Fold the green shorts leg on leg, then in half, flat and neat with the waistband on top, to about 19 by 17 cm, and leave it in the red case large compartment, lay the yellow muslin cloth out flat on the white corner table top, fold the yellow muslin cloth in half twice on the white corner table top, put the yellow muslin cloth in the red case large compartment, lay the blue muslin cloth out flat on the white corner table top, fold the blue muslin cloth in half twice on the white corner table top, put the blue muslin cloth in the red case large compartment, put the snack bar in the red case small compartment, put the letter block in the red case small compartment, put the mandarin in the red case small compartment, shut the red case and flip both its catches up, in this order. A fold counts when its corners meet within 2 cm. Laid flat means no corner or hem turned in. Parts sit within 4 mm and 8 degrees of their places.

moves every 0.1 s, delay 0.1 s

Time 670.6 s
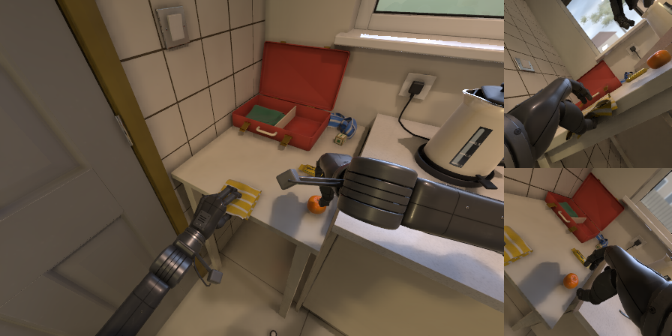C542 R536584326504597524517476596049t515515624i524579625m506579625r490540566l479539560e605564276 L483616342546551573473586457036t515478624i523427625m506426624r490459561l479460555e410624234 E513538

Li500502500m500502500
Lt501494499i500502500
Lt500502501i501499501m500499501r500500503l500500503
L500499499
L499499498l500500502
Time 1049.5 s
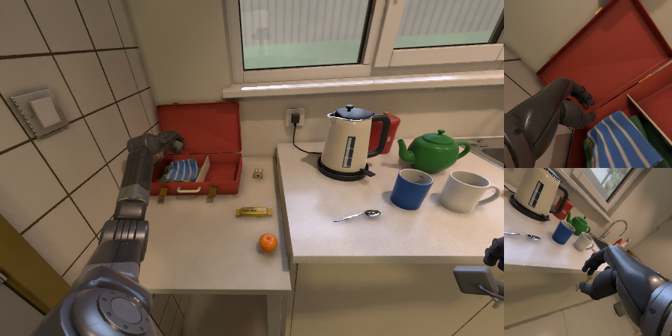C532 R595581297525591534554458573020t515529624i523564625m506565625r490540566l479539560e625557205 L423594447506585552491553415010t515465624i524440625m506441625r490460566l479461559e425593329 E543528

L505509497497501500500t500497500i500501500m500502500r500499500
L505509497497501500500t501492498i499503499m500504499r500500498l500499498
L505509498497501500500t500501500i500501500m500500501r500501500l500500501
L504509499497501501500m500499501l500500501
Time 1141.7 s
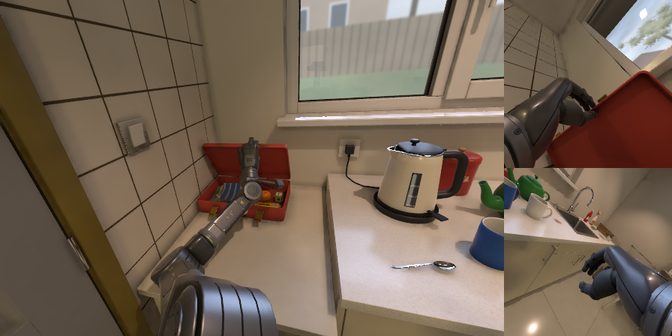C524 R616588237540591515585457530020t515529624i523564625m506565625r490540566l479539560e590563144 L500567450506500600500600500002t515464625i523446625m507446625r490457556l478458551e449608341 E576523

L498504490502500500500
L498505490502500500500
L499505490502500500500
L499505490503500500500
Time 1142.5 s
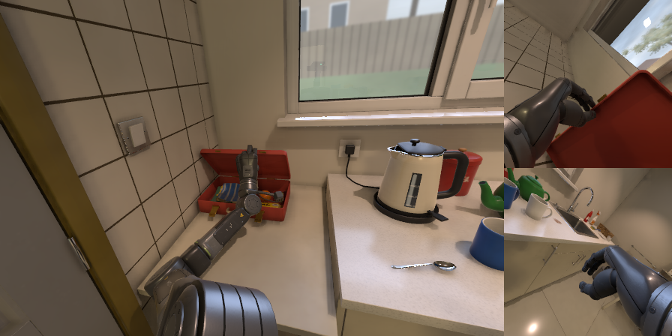C524 R614586232540590515585457531020t515529624i523564625m506565625r490540566l479539560e589561139 L496569438506491599501600509003t515464625i523445625m507446625r490457556l478458551e445609331 E576523

L499505491503500500500
L499505492503500500500
L500504493
L500503494501499500500
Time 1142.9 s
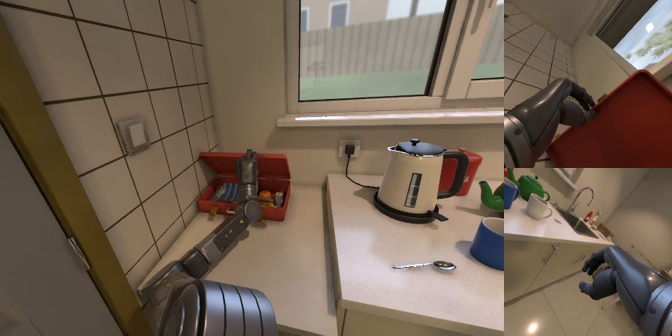C524 R616588237540590515585457530020t515529624i523564625m506565625r490540566l479539560e590563144 L497574440507487599501599513004t515464625i523445625m507445625r490457556l478458551e446612335 E576523

hold
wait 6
L501499498
L500501497500500501500
L500503495500501501500
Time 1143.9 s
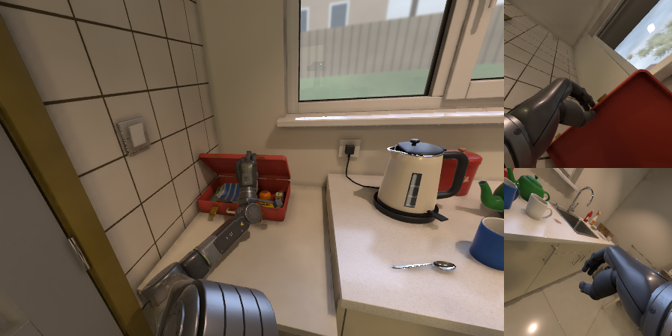C524 R614586232540591515585457531020t515529624i523564625m506565625r490540566l479539560e589561139 L495573434506485599501599515004t515464625i523445625m507445625r490457556l478458551e444610329 E576523

L499504494e494498496
L500504493
L500504493
L500505493499501501500
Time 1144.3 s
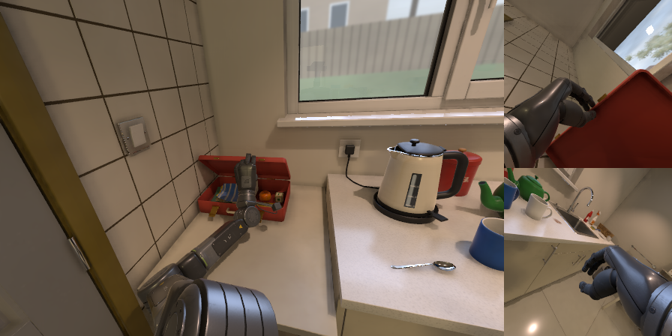C524 R614586232540590515585457531020t515529624i523564625m506565625r490540566l479539560e589561139 L494575432507485599501599515004t516464625i523444625m507445625r490457556l478458551e442610327 E576523

L500505494
L500504495
L501502496
hold
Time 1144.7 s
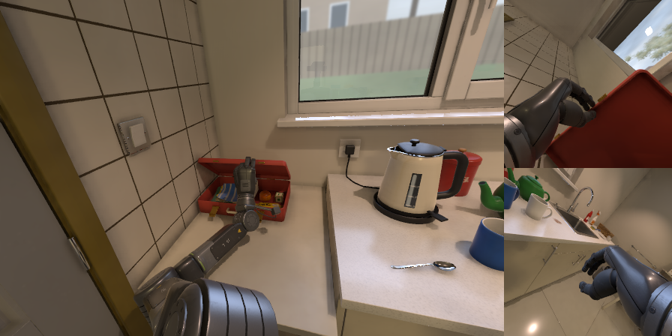C524 R614586232540590515585457531020t515529624i523564625m506565625r490540566l479539560e589561139 L494577430508485599501599515005t516465625i524444626m507444625r490457556l478458551e441611326 E576523

hold
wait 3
L503501499t499491497i500504499m500501500
L503502499499500500500t500501500i500501500m500501500
L504501500498500500500i500499500m500499500
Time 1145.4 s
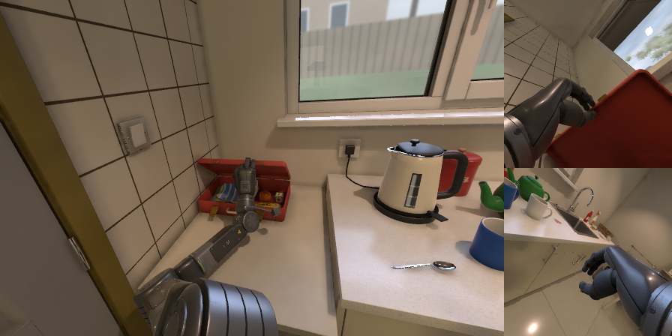C524 R614586232540590515585457531020t515529624i523564625m506565625r490540566l479539560e589561139 L494577430508485599501599515007t515465625i524443626m507444626r490457556l478458551e441611326 E576523

L503500501497500500500
L503499502496499501500t501500500
L502498501496499501500
L502498501495500501500t500506499i500495499m500495499r500501501l500500501
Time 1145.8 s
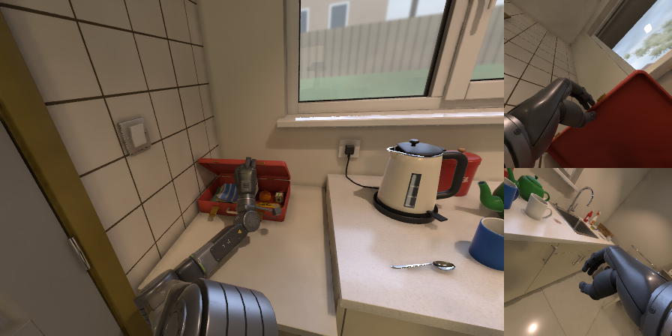C524 R614586232540590515585457531020t515529624i523564625m506565625r490540566l479539560e589561140 L494577430507489599501599511009t516466625i524441626m507442626r490457556l478458551e441611325 E576523

L501498501495500500500t499502499i500498499m500497499r500502502l500502502
L501498501494499500500t499506500i500493499m500492500r500501504l501502503
L501497500494499501500t499502500m500497500r500501503l501503503
L501497500493499501500t500507500i499489499m499493500r500501506l501502503
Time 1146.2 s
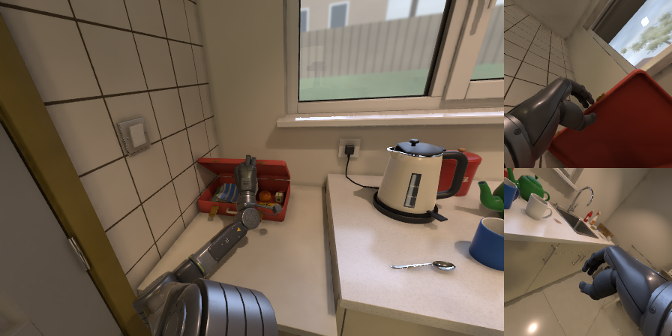C524 R614586232540591515585457531020t515529624i523564625m506565625r490540566l479539560e589561139 L494577431506498600500600502021t515471625i524434625m507435625r490459560l479460554e441612324 E576523

L500496499493499501500t500502500i500496500m499498500r500501505l501501503
L500496498493499500500t500506499i500495500m500493500r500500504
L500497498493499500500t500508499i500497501m500493500r500500502l500500502
L500497498493499500500t500507499r500500502
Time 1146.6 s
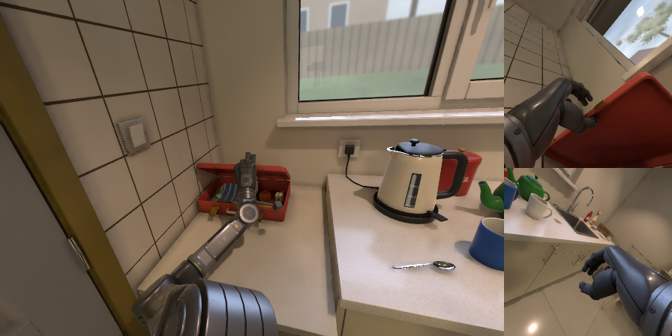C524 R614586232540590515585457531020t515529624i523564625m506565625r490540566l479539560e589561139 L494577431505508600500600492037t515480624i523427625m506428625r490460565l479462558e440613323 E576523

L500497498494500501500t500504500l500500501
L500499498495500501500l500499501
L501499498497500500500
Lt499497500
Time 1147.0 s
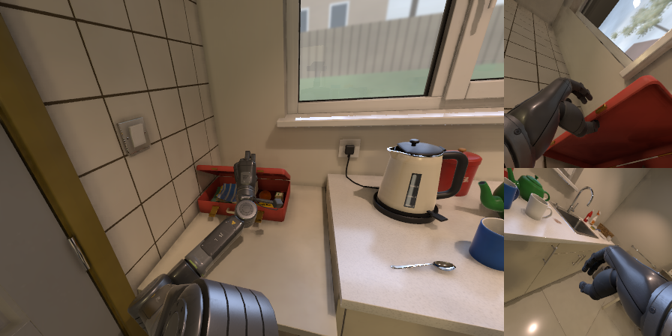C524 R614586232540591515585457531020t515529624i523564625m506565625r490540566l479539560e589561139 L494577430505515599499599485045t515485624i523426625m506426625r490460566l478461559e439612323 E576523

Lt499496500
Lt500496500
Lt500496500
Lt500496500
L500499498499500500500t500501500i500495500m500495500
L500499498497499500500t500502500
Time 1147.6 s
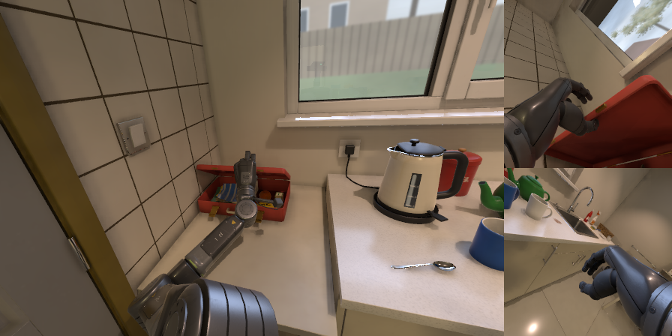C524 R614586232540591515585457531020t515529624i523564625m506565625r490540566l479539560e589561139 L494577430505515599499599485043t515483624i523425625m506424625r490460566l478461559e439612323 E576523

L500500498496499500500t500503500
L500500497495499501500
L499502497493499501500
L499503497492498500500
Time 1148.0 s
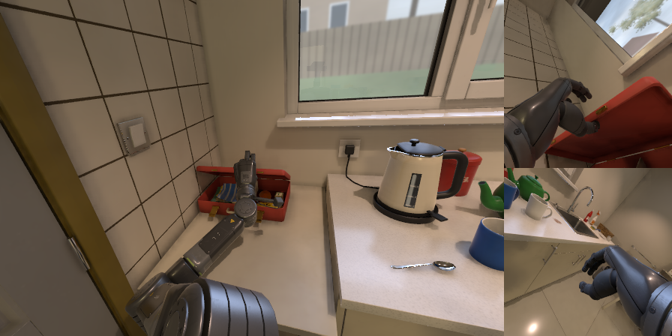C524 R614586232540591515585457531020t515529624i523564625m506565625r490540566l479539560e589561139 L494578430503522597499597478051t515487624i523421625m506421625r490460566l478461559e438610323 E576523

L499504497492498500500t499499500
L499504497492498501500
L499505497492498501500t499498500
L499506497492498500500
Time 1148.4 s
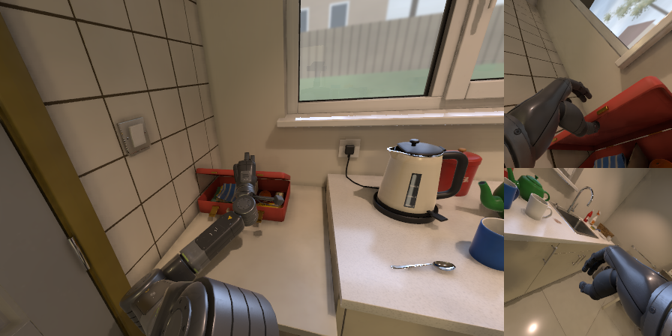C524 R614586232540591515585457531020t515529624i523564625m506565625r490540566l479539560e589561139 L493581429500533594499594467051t515487625i523421625m506421625r490460566l478461559e435607323 E576523

L500507497492499500500
L500508496492499500500t500498499
L499510496492498500500e495493502
L499511497492498500500e496493502
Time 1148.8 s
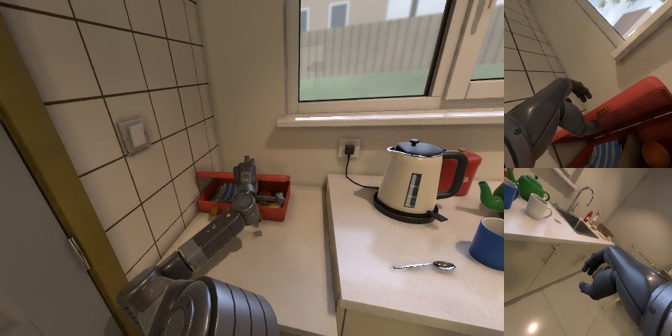C524 R614586232540591515585457531020t515529624i523564625m506565625r490540566l479539560e589561139 L492586428499543590501590457050t515486624i523421625m506421625r490460566l478461559e434605324 E576523

L500511497493499500500e497494502
L500510497493499500500
L500510497494498500500t500499501
L500509498494498500500
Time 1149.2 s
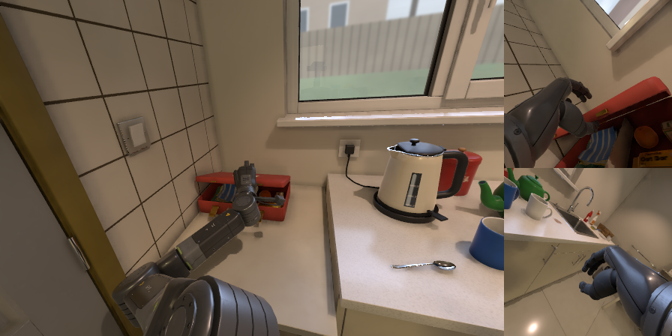C524 R618586233540591515585457531020t515529624i523564625m506565625r490540566l479539560e593562140 L495591428497552585502586448050t515486624i523421625m506421625r490460566l478461559e436604325 E576523

L500510498495499500500
L500510498495499500500
L499511498495498500500
L500511498495498500500
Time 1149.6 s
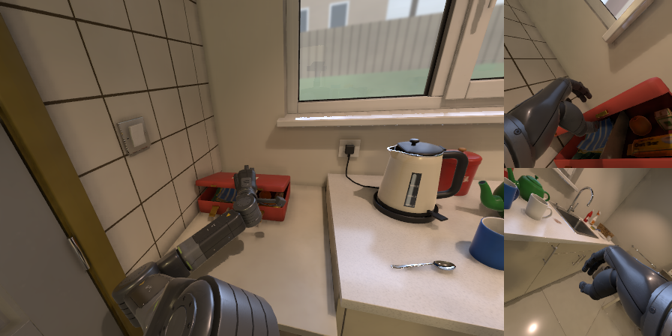C524 R618586233540590515585457531020t515529624i523564625m506565625r490540566l479539560e593562140 L495597427495559581503581442050t515486625i523421625m506421625r490460566l478461559e437604325 E576523

L500511499495499500500
L500510499496499500500e499498501
L500510499497499500500e500499500
L501510499498499500500
